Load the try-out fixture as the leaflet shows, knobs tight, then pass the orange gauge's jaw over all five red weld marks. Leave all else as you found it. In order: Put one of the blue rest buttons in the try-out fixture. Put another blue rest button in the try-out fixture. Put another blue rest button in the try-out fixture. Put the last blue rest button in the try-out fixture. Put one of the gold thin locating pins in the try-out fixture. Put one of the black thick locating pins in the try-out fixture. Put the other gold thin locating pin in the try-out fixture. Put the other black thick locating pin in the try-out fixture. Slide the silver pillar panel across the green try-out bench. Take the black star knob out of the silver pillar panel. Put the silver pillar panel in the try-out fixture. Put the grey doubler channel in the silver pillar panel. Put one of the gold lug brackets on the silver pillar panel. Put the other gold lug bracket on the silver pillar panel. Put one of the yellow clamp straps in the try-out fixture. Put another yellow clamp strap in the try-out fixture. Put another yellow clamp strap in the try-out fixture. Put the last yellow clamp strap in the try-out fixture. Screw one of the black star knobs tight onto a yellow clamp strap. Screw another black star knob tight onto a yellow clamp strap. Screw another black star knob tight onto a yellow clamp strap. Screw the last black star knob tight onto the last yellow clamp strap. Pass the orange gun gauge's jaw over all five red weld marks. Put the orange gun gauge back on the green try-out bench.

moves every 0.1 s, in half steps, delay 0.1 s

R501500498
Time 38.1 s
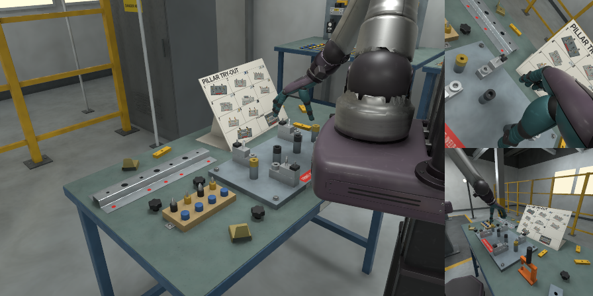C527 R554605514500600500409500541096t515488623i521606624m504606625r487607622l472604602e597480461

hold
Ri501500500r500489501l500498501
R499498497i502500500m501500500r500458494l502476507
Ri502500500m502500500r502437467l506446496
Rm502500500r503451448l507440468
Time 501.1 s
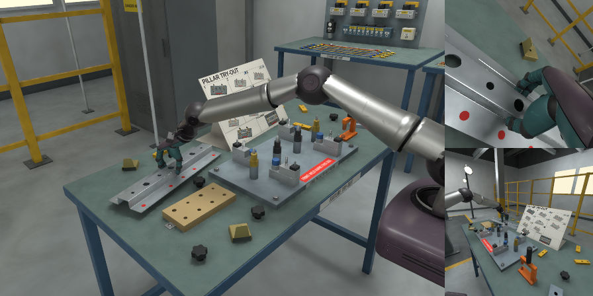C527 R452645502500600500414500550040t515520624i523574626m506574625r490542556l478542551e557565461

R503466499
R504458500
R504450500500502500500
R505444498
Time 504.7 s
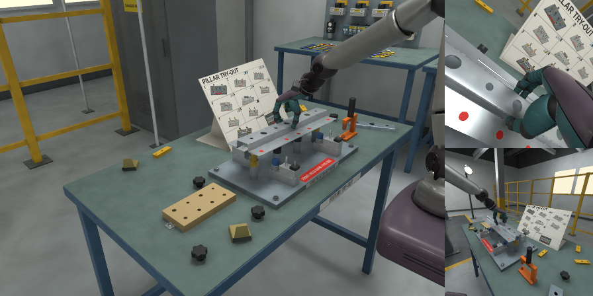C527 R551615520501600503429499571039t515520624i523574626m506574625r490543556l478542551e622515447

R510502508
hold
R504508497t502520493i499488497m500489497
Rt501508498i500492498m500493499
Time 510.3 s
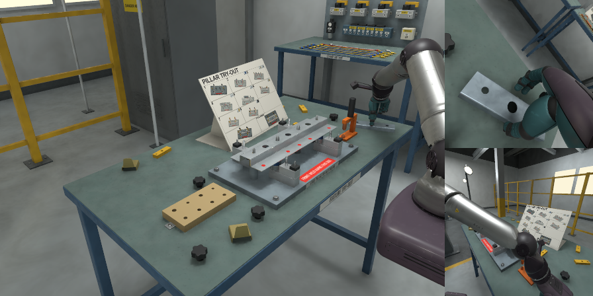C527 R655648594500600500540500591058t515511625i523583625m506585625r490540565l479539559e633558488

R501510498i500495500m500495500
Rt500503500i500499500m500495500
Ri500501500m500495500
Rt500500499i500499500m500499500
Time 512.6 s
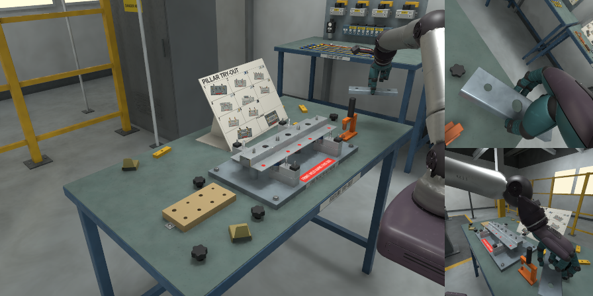C527 R645606587500600500530500595046t515517624i524578625m507578625r490543556l478542551e632534472

R427450446500476500500
R418462441502472501500
R405476432502468501500
R392488422502464501500
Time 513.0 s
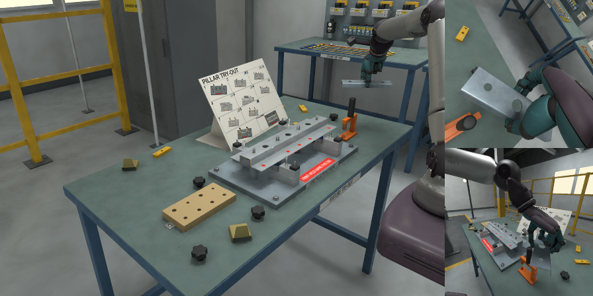C527 R634599579500600500517500599046t515517624i524578625m507578625r490543555l478542551e630526463

R376496411500458500500
R361502401500454500500e496456432
R353504394500452500500
R350504390500450500500
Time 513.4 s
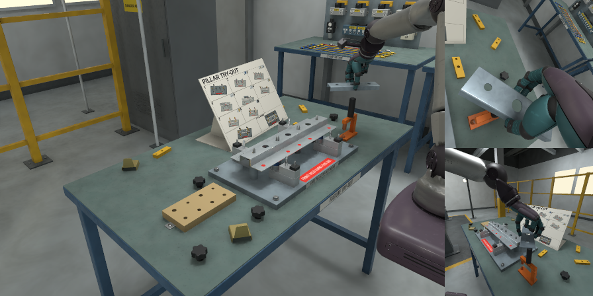C527 R614598566500600501495499600046t515517624i524578625m507578625r490543555l478542551e629518453

R349504392500450500500
R349504392499448502500
R349506392499450502500
R351508393499450502500
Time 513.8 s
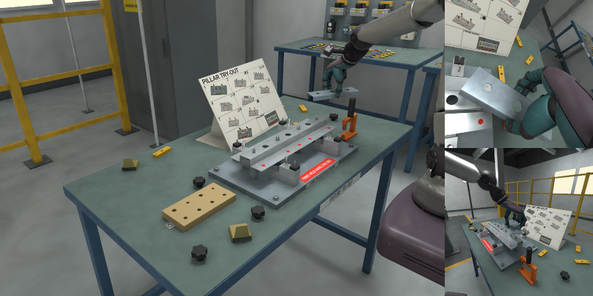C527 R590600549500600501468499595046t515517624i524578625m507578625r490543555l478542551e627514444

R360512398502452501500
R369518405502456501500
R384530416501460503500
R396540424499464502500
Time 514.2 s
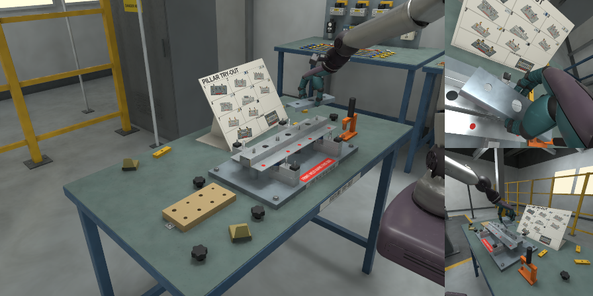C527 R568602533500600502445498583046t516517624i524578625m507578625r490543555l478542551e625513441

R416552438499470502500
R434562450500478500500
R455570466499484502500
R471572477
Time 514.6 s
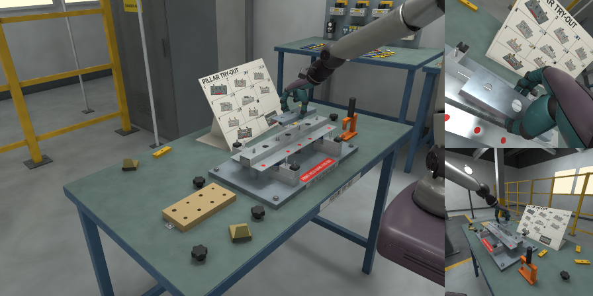C527 R555611524499600501432498574046t516517624i524578625m507578625r490543555l478542551e623514446

R486554488
hold
hold
hold
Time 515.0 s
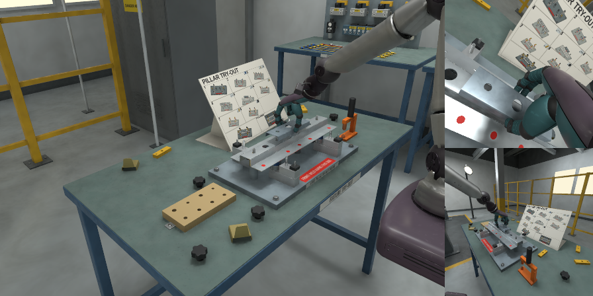C527 R552619522498600501430498572046t516517624i524578625m507578625r490543555l478542551e622516450

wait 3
R503498499
hold
hold
R502500501501498498500
R504504502
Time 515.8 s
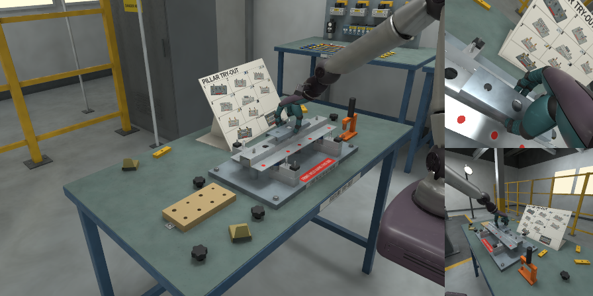C527 R552619522498600501430498572046t516517624i524578625m507578625r490543555l478542551e622516450

R504514502
R503520499501498498500
R503526499
R501528498
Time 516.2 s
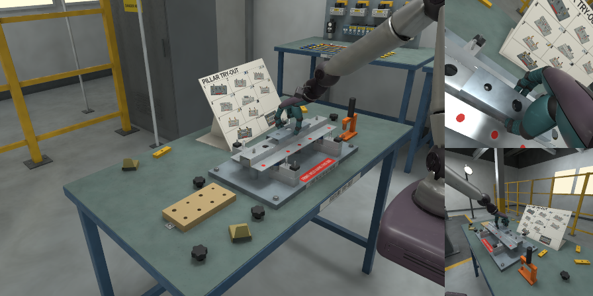C527 R552622522500600501429499571046t516517624i524578625m507578625r490543555l478542551e621517452

R503526499
R501522498
hold
hold
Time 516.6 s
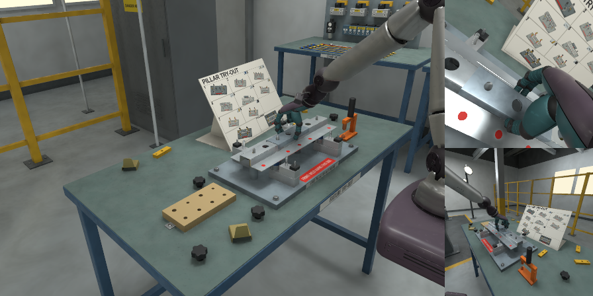C527 R552626522500600501429499571046t516516624i523577625m507577625r490543555l478542551e620518454

Ri500489499m499489498
hold
hold
R504500497t501511499i499495499m500495499
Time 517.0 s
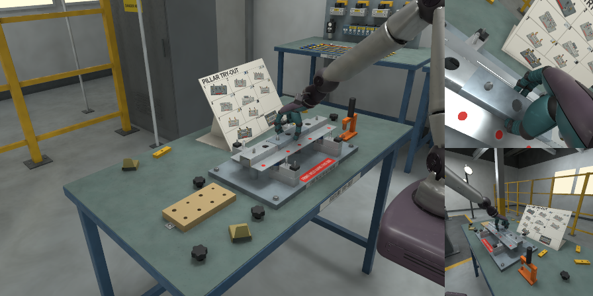C527 R552626522500600501429499571046t516516624i524577626m506577625r490543555l478542551e620518454

R504494497t500501500i499500500m501500500
R502476496t500498500i500502500m500502500
R499456493t500496500i500504500m500504500
R491438484500496500500t500491500i500509500m500509500r500499502l500499501e519484469
R483432472500492500500i500507500m500507500r500496504l501497503e519482465
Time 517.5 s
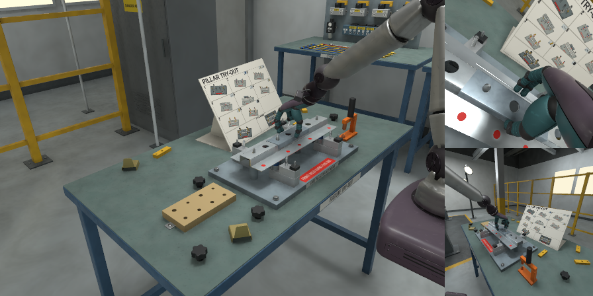C527 R552621521500600501429499570056t516511624i524583626m507583626r490543556l478541551e621517451

R471438457500486500500t500496500r500499505l501498505
R459448441500480500500t500497500i500502500m500502500r500499503
R444466419500474500500r500501504l500500502
R432480403500468500500r500500504l500500502
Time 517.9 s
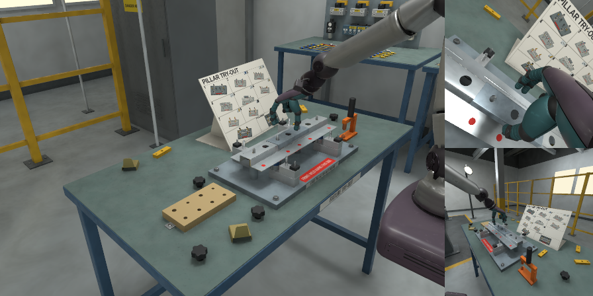C527 R546612513500600501423499564067t516506624i524588626m507588626r490541561l479539556e623514445

R422498389500462500500
R414510378500458500500r500500502l501500502
R409520368498456499500r500500502
R406526364498454499500r500499501l500500502
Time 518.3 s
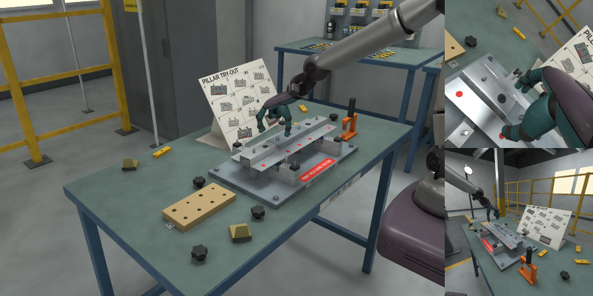C527 R533613495500600502411499546068t516505624i524588626m507588626r490541565l479539558e621514444

R404530363498454499500r500499501
R404532363500454500500l500500501
R404532363499454502500
R405532361499454502500
